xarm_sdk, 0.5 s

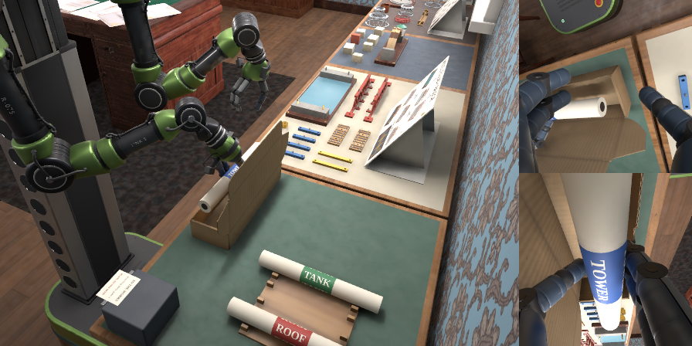R 433 113 116, 0 33 -95, -100 0 0, 31, tips 0 -25 145, 12 22 158, -12 23 158. L 368 334 202, -10 -29 -95, 43 85 -30, 66, tips 0 42 145, 12 -41 147, -12 -41 147. Base. Camera 880 -682 843, -33 71 -62, 90 43 2
right.set_servo_cartesian([433.2, 112.6, 116.2, -179.9, 19.1, -90.1])
right.set_gripper_position(208)
right.move_thumb(0.0, -25.5, 144.5)
right.move_index(11.5, 22.2, 157.5)
right.move_middle(-11.5, 22.8, 157.6)
left.set_servo_cartesian([368.0, 334.4, 201.9, -162.3, 2.4, 154.0])
left.set_gripper_position(446)
left.move_thumb(0.0, 42.0, 145.3)
left.move_index(11.5, -41.2, 146.6)
left.move_middle(-11.5, -41.2, 146.6)
base.move(0.0, 0.0, 0.0)

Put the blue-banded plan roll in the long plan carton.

right.set_servo_cartesian([434.2, 112.5, 84.0, -179.9, 19.1, -90.1])
right.set_gripper_position(106)
right.move_thumb(0.0, -16.8, 142.6)
right.move_index(11.5, 14.8, 156.6)
right.move_middle(-11.5, 14.7, 156.6)
left.set_servo_cartesian([368.0, 334.5, 201.9, -162.3, 2.4, 154.1])
left.set_gripper_position(449)
left.move_thumb(0.0, 42.3, 145.3)
left.move_index(11.5, -41.3, 146.2)
left.move_middle(-11.5, -41.3, 146.2)
